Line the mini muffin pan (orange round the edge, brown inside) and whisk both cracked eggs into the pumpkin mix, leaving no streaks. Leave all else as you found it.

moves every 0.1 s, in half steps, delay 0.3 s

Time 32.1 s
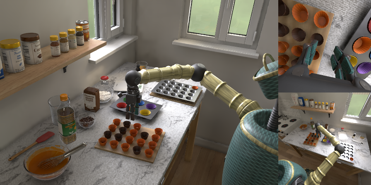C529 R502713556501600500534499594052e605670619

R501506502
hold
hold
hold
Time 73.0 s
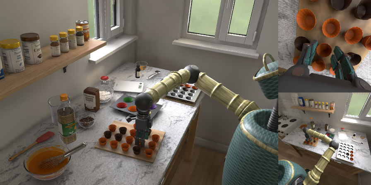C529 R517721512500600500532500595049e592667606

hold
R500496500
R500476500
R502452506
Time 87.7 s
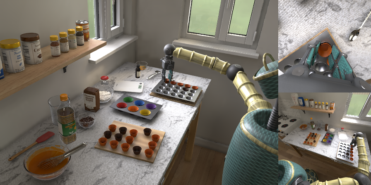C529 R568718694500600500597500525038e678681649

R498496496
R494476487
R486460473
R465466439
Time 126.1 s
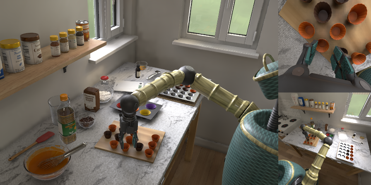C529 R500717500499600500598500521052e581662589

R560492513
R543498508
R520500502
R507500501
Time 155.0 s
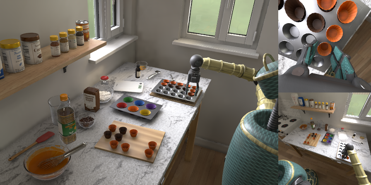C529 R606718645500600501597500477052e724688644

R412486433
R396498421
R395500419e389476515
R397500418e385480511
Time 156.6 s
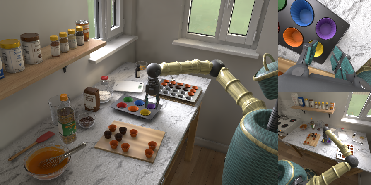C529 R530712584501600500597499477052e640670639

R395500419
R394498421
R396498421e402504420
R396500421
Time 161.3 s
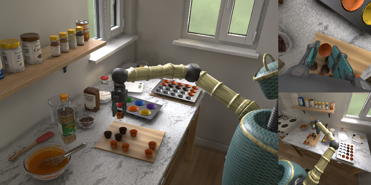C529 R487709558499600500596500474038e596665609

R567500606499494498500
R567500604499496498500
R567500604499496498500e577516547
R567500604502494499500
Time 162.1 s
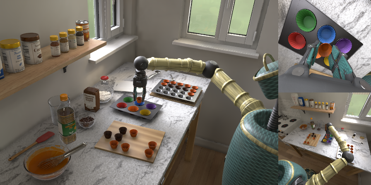C529 R516709604500600500598500482038e631670635

R567500604502496499500e569520525
R569500603502494499500
R569498603500494500500
R567498604500496500500
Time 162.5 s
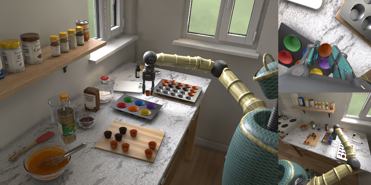C529 R530709628500600499599500486038e648672642

R566500602502496499500
R561502596502494499500
R548510575e538516508
R532520549502498499500
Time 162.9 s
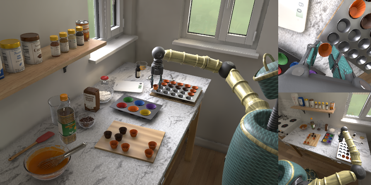C529 R545709651500600499600500490038e663675646

R514520522
R504512505
R498504496
hold
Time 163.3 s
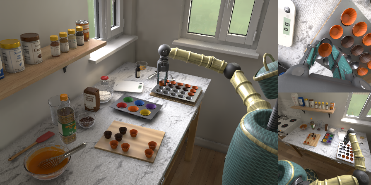C529 R556711668500600499600500493038e672678648

R499500498
hold
hold
hold
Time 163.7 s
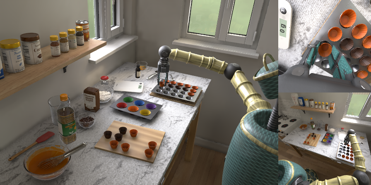C529 R556713669500600500600500493038e673679648

hold
hold
R498498496
hold
R499498498
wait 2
R499514498
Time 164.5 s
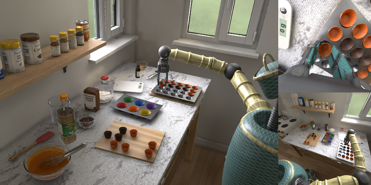C529 R556713668500600500600500493038e672678648

R497528499
R498528501
R500516500500500500514
hold
hold
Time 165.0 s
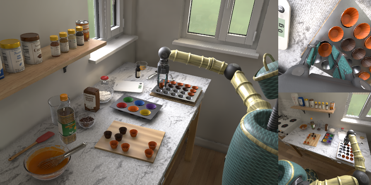C529 R556716668500600500600500493038e673680648

hold
R498496496
R496476486500498500500
R495460469
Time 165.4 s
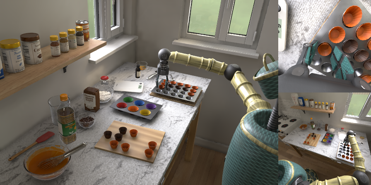C529 R556718669500600500600500493052e673680649

R490466430500496500500
R483486394500494500500e493498499
R479498376500494500500
R479502372
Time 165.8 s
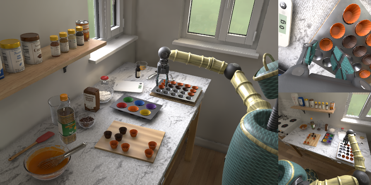C529 R555713664500600500600500494052e672678648

R479498370499496498500
R479500370497494499500
R477500371498494501500e460494493
R479500372498496501500e455492491
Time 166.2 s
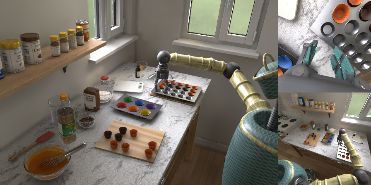C529 R551712637500600501600500498052e670677648

R479500370497496499500e447488488
R479500370499494498500e442488486
R479500370500494500500
R479502372498496501500
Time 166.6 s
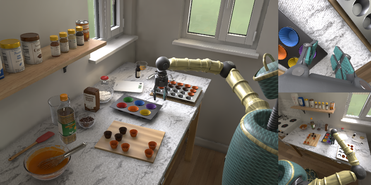C529 R547712610500600500600500502052e662674646

R479500372498496501500
R478500372498494501500e424484470
R477500371497494499500e418486466
R479500370497494499500e415484460
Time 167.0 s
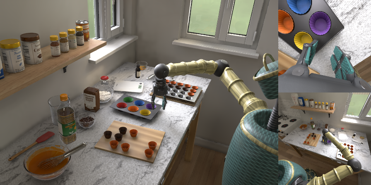C529 R543712582500600501600500506052e648670642

R479500372e415482454
R479500372498496501500e415484450
R478500372498494501500e415482443
R478500372498494501500e414480437
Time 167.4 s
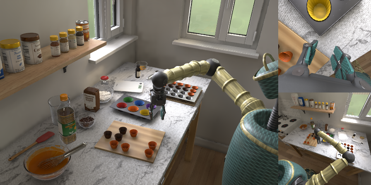C529 R538712553500600500599500510052e630666634

R479500372500496500500e414482432
R481500380500496500500
R485510404498496501500
R489518435
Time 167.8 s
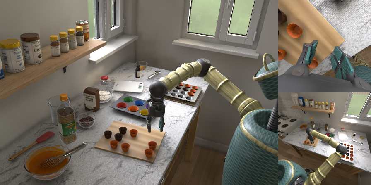C529 R534712526500600500599500514052e612662621

R495518469498498501500
R498512490
R500506500
hold
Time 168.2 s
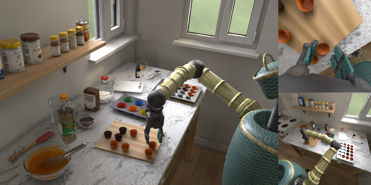C529 R531715507500600500599500516052e598659608

hold
hold
R500500500
hold
R501502502
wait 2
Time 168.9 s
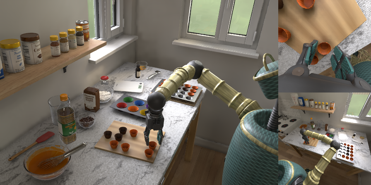C529 R531716507500600500599500516052e597660608

hold
R498514496
R498526494
R498524496
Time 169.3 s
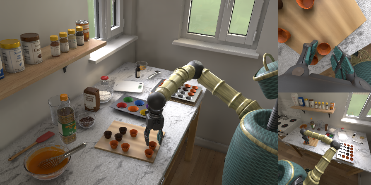C529 R531716507500600500599500516052e597660608

R501514497
R502506499
hold
hold
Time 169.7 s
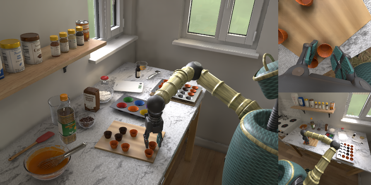C529 R531721506500600500599500516052e596662608

R500498500501500502485
hold
R500500500500500500500
R500500500500500500492
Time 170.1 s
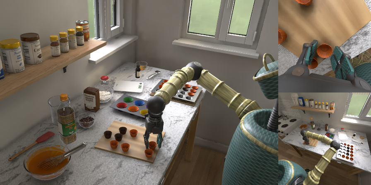C529 R531721506500600500599500516052e596662608

hold
hold
hold
hold
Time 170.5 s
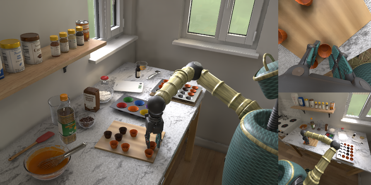C529 R531721506499600500599501516038e596662608

R500474500500500500496
R502444504e508480499
R511428530
R521432563
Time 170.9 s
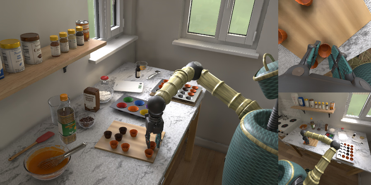C529 R531721506499600500599501516036e596662608

R531458598499498498500
R538492619499496498500
R542510628500496500500e595532579
R547510628502496499500e600534575
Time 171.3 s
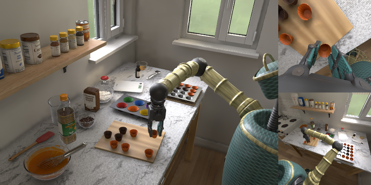C529 R534706516499600500599501517035e603657612

R549508625502496499496e603530567
R552506621502496499508e607530561
R557504621502496499500
R559504621502496499500
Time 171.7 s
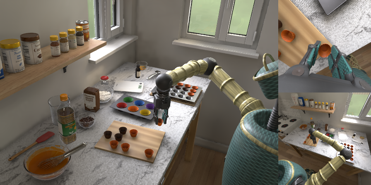C529 R543708544499600500598501520035e623662629

R560500620502496499500e613528540
R564500618501496497500e613532534
R566500617501496497500e614530527
R569500614502496499500e615526520
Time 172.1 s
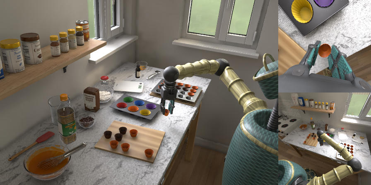C529 R556709570499600500597501523035e648669641

R572496611502496499500e613526514
R574494612502496499500e610524507
R578494610502496499500e607526502
R584492603502496499500
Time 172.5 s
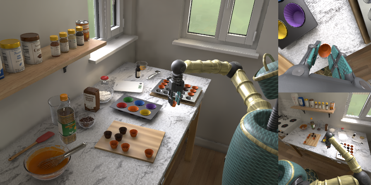C529 R570709596499600500597501526035e673675648

R591488596502496499500
R591492585
R568514562502498499500
R540538537
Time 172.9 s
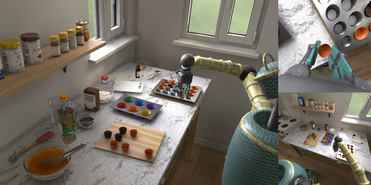C529 R588707620499600500596501529035e698681648

R515534515
R503518503
hold
hold
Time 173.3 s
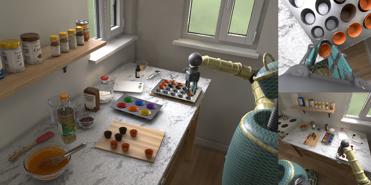C529 R601712632499600500595501530035e716686646

R499500498
hold
hold
hold
hold
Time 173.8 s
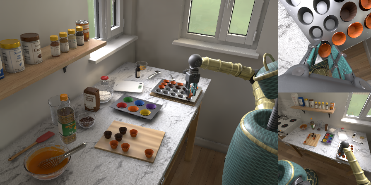C529 R601713632500600500595500530035e717687646

hold
R498498496
hold
R499498498
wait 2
R497514499
R497528499e501518502
R499526498e504512500
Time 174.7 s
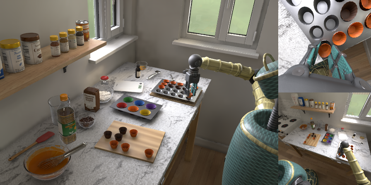C529 R601713632499600500595500530035e717687646

R500516500500500500517e500508500
R499504498e500502500
hold
hold
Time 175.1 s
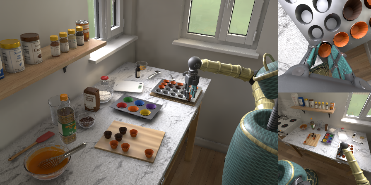C529 R601718632500600500595500530035e717689646

R499496498
R493474494500498500500
R480452485500496500500
R444456461499496498500
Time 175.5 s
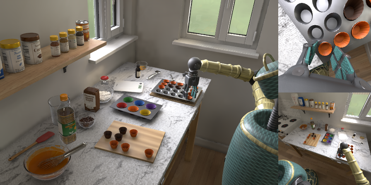C529 R601718632500600501595500530052e717689646

R412474438499494498500
R396490425500494500500e384474513
R397496418500494500500e379478508
R404498409e383476502
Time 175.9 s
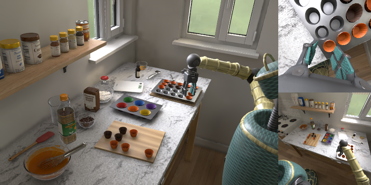C529 R595711628500600500595500532052e709685647

R411498399501496502500e387478496
R423498392499494503500
R431498386498494501500
R439498383498494501500
